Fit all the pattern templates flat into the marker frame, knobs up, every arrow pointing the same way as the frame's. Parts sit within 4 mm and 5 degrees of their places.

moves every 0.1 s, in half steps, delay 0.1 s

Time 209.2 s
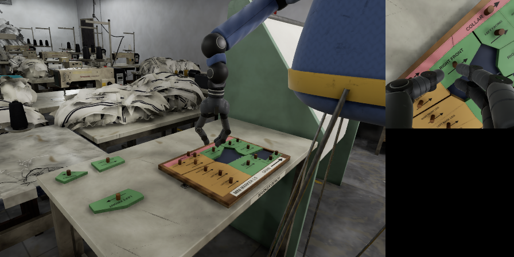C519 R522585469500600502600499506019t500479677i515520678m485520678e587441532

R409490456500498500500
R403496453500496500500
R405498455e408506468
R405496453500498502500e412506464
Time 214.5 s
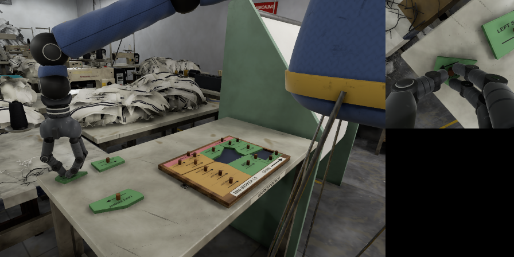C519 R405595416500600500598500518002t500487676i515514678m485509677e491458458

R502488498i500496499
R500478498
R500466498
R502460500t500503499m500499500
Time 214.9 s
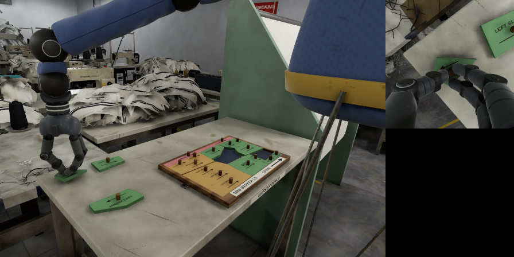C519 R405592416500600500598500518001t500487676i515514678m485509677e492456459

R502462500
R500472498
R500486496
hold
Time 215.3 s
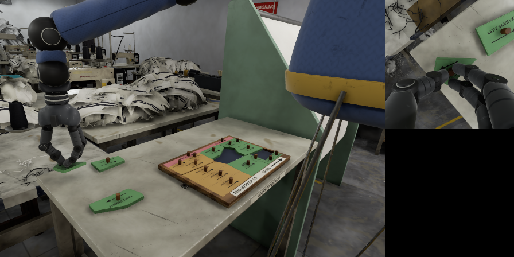C519 R405586416500600500598500518001t500488676i515514679m485508677e492452461

Ri500495498
hold
R506490500500502500500
R514476505500506500500e507486515
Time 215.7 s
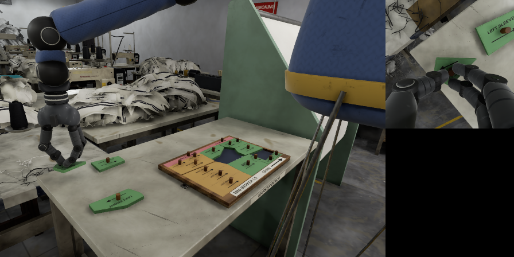C519 R405586416500600500598500517001t500488676i515514678m485508677e492451461

R527470510502516500500e514484527
R545476519502528500500e525494544
R558486526500536500500
R562492526500538500500
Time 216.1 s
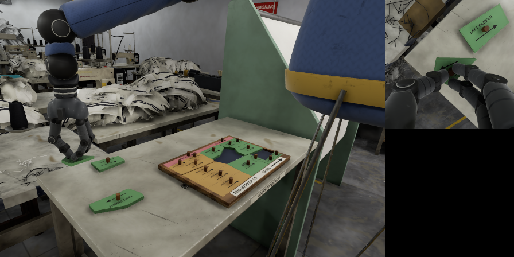C519 R412581419500600501600500502001t500488676i515514678m485508677e495448468

R562496526500538498500
R562498526500538498500
R560498524500538498500
R562498524500538498500
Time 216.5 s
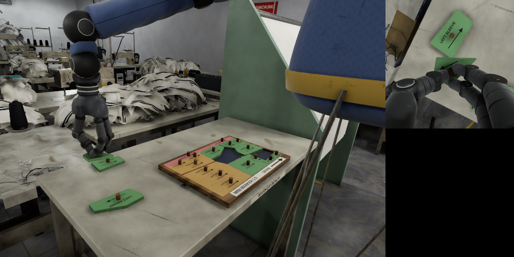C519 R426580425500600501596500474001t500488676i515514678m485508677e505451481

R560498524500540498500
R560498524500540498500
R562500526500538498500
R562498526500538500500
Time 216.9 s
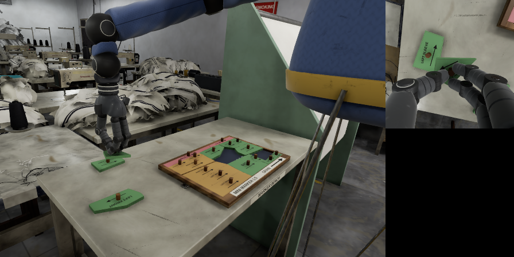C519 R439580431501600501584500447001t500488676i515514678m485508677e515454492

R560498524500538500500e547508541
R561498522500538498500e538482537
R562498524500538498500e536476535
R562496526500538498500e544486537
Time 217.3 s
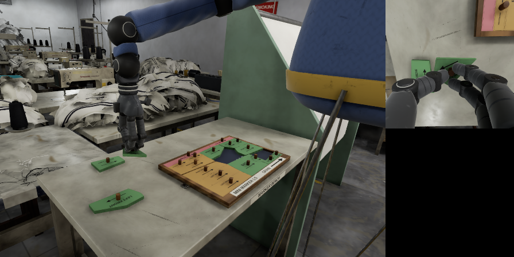C519 R452581437500600500566500425001t500488676i515514678m485508677e525454501

R562498526498538498500
R560498524498538498500
R562498524500538498500
R560496526500538500500
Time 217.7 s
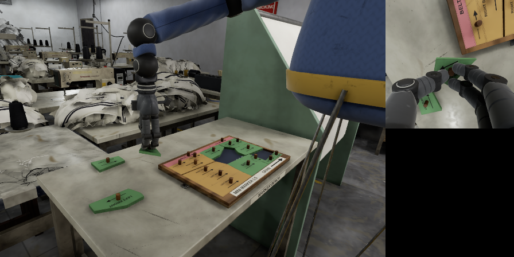C519 R466580443501600499541499409001t500488676i515514678m485508677e537453510

R560498526500538500500
R562500524500538498500
R562498524500538498500
R560498524500538498500e562502530
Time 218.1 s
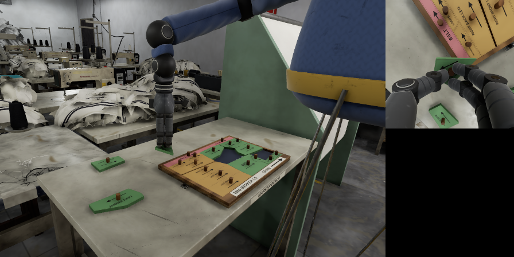C519 R479581449501600499514499401001t500488676i515514678m485508677e550456517

R560498524500538498500e562502528
R560498524500540500500e568502529
R562498526500540500500
R562496526500538498500
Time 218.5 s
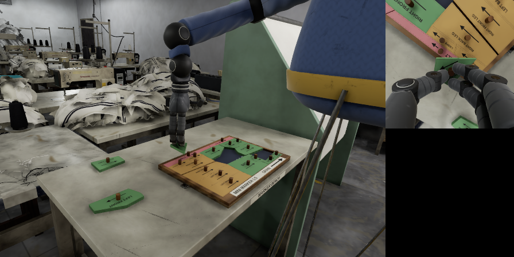C519 R493581455501600499484499401001t500488676i515514678m485508677e564456524

R562498524498538498500
R560498524500538500500
R560498524500538500500
R562496524500538498500
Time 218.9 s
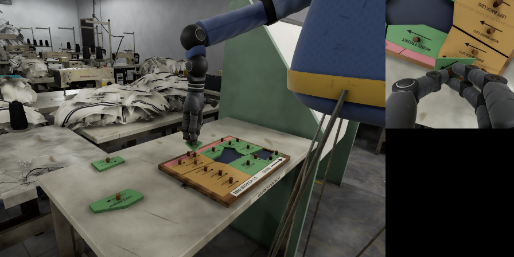C519 R506580461500600498457498410001t500488676i515514678m485508677e579457528

R562498524500538498500
R562498524500538500500e579494514
R562498524500538500500
R562498524498538500500
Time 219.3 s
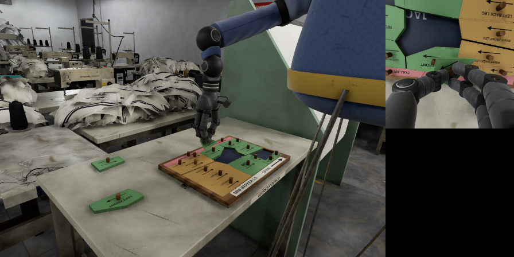C519 R520580467500600498433498426001t500488676i515514678m485508677e595457532

R560498524498538500500
R560498526500538500500
R560498524500538500500
R560502524500538500500e582488500
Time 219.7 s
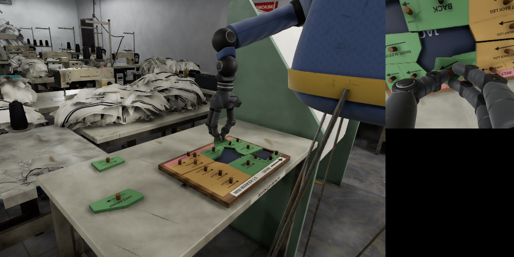C519 R533581473499600497414498448001t500488676i515514678m485508677e613456533

R551514520500532500500e566496497
R531532512500520500500
R516538505500510498500
R504528500
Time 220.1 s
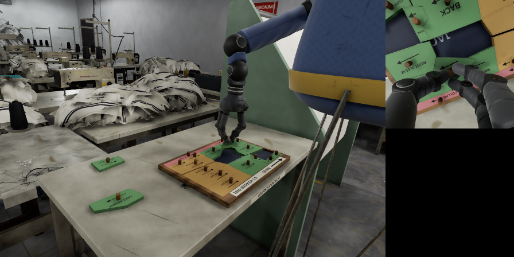C519 R542586477499600497406498466001t500488676i515514678m485508677e626456533

R500516496
hold
hold
hold
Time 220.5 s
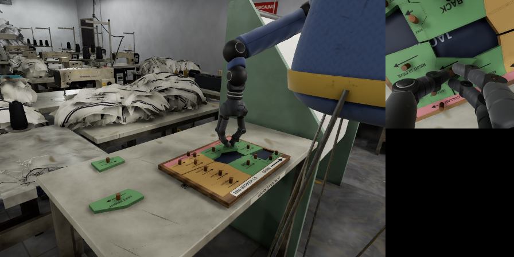C519 R543589477499600497406498467001t500488676i515514678m485508677e626459532

hold
hold
R496496496
hold
hold
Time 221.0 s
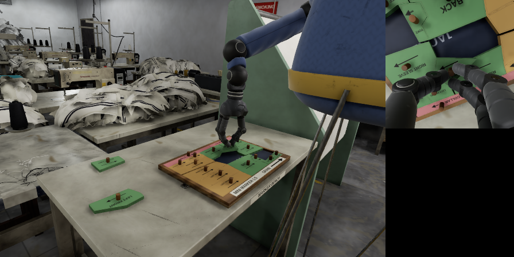C519 R542589477499600497406498467001t500488676i515514678m485508677e626459532

hold
R502500498500500502500
R500504496500502502500
R500506496
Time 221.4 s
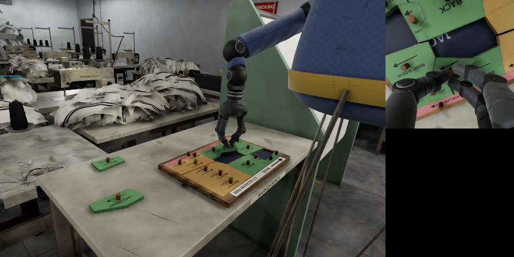C519 R542589477499600497406498467001t500488676i515514678m485508677e626459532

R500504496
R500506496
R500510498
R500508502
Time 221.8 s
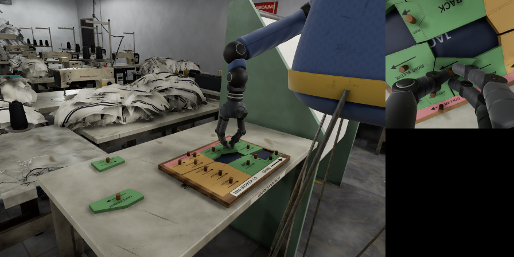C519 R542591477498600497405497468001t500488676i515514678m485508677e626460532

R502504504
R502504502
R502504500
hold
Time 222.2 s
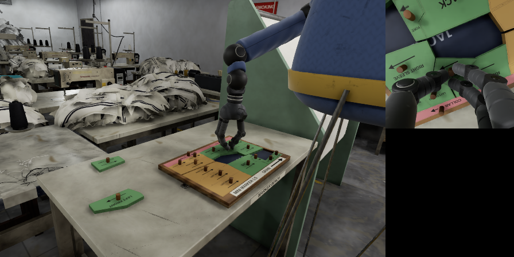C519 R542593478498600497405497468001t500488676i515514678m485508677e627461532

hold
hold
Rt500501500i500497499
Rt500499500i500499500
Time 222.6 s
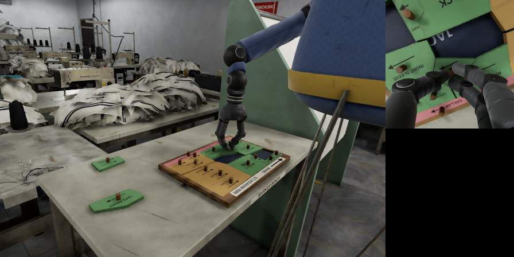C519 R543593478498600497405497468001t500487676i515514678m485508677e627461532

Rt500499500i500502500m500502500
Rt500497500i500503500m500503500
Rt500496500i500504500m500505500
hold
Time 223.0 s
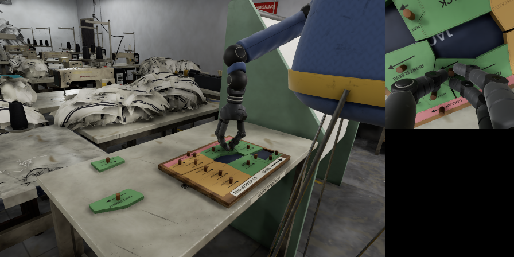C519 R543593478498600497405497468005t500485677i515516678m485510677e627461532

Ri500501500m500505501
Rm500504501
R500490498t500496500i500503500m500507501
R500478498
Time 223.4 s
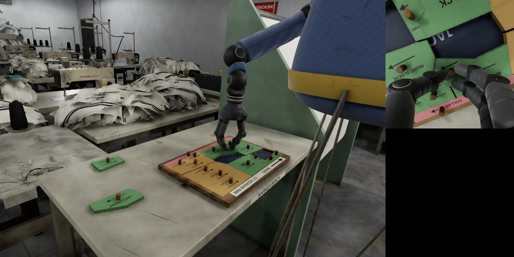C519 R543593478498600497405497468011t500482677i515518679m485515678e627461532

R493460489m500505500
R478446474500504500500e476476506
R457450455502506498500t500499500
R436470435502510498500
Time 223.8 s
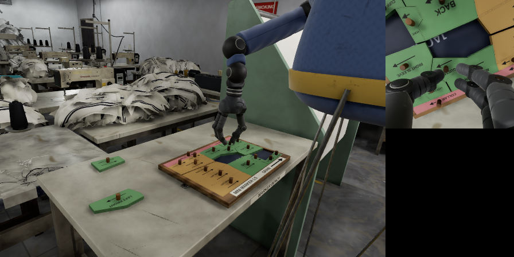C519 R539585475498600497405497470019t500479677i515520679m485520678e625458532

R427490425500512498500
R423498422500512500500i500500499e387524488
R423498422500512500500e383522482
R425496421500512500500e373500479
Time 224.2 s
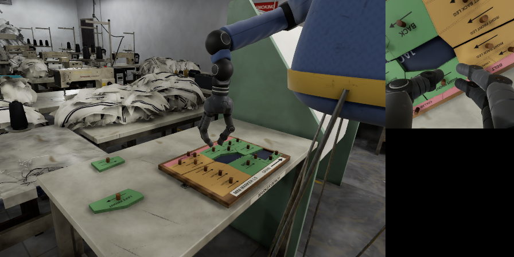C519 R523583459498600498403498478020t500478677i515520678m485521678e601461532

R425498421500512500500e369488475
R423496420502512500500e374496467
R425498421500512500500e377492459
R423496420500512500500e377482455
